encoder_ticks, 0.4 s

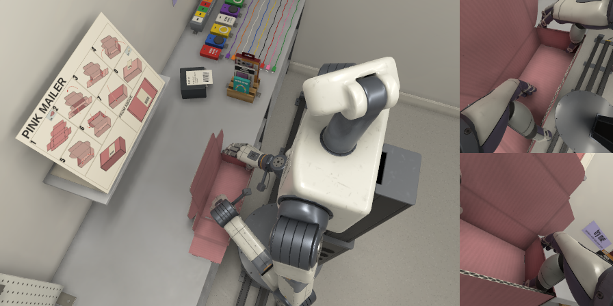R joints -25 25 -46 107 -69 -60 92, 309 -143 803, 40 -11 -91, 89 -17 41, 96, tips 14 -4 124, 15 112 121, 3 102 125, -13 103 122, -28 100 105. L joints -16 14 -29 112 17 -74 2, 260 57 799, -41 -2 -91, -77 54 33, 93, tips 15 6 124, 21 -102 125, 4 -102 125, -13 -104 121, -27 -101 104. Torso joints 842. Base. Camera 163 412 2122, 13 -40 -91, -94 -33 1
1768,2328,1522,3267,1265,1368,3094,96,14,-4,124,15,112,121,3,102,125,-13,103,122,-28,100,105,1863,2205,1721,3327,2241,1203,2067,93,15,6,124,21,-102,125,4,-102,125,-13,-104,121,-27,-101,104,842,0,0,2048

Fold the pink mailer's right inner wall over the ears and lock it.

1756,2270,1520,3294,1244,1278,3030,78,10,-3,124,24,77,129,4,101,125,-13,102,122,-28,101,103,1870,2205,1725,3313,2253,1190,2066,91,12,4,124,21,-102,125,4,-102,125,-15,-101,123,-28,-102,103,841,0,0,2048
